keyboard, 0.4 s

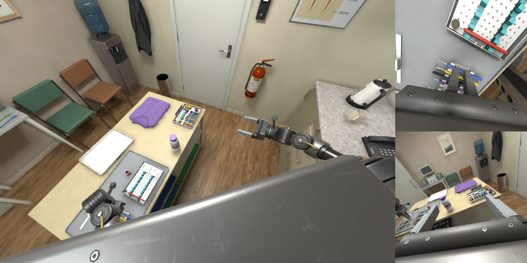R 252 584 441, -87 16 48, 50 15 86, 110. L -417 819 52, -1 100 -7, 99 0 -16, 12. Base. Camera 882, 0 83 56, 100 0 0

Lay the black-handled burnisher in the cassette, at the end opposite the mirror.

L> a27 f3 s15 i2 q30
